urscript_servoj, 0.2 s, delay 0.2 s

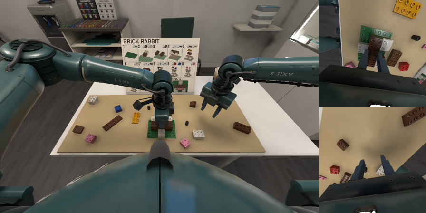R joints 103 50 -113 112 -87 75 104, 423 -217 821, 0 0 -100, -70 -71 0, 46. L joints 94 14 -105 103 -90 75 -1, 381 -8 796, 1 -1 -100, 100 0 1, 25. Torso joints 290. Base. Head 0 49. Camera 107 0 1215, 66 0 -75, 0 -100 0
servoj([1.7971, 0.8775, -1.9694, 1.9513, -1.5173, 1.3154, 1.8152]) # right
rq_move(149) # right
servoj([1.6348, 0.2384, -1.8339, 1.8033, -1.5739, 1.3100, -0.0178]) # left
rq_move(198) # left
set_torso([0.290])
set_base([0.000, 0.000, 0.0000])
set_head([0.0011, 0.8552])

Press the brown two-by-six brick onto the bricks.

servoj([1.6295, 0.2375, -1.8348, 1.7993, -1.5698, 1.3093, -0.0219]) # left
rq_move(163) # left
set_base([0.000, 0.000, 0.0001])
set_head([-0.0003, 0.8552])
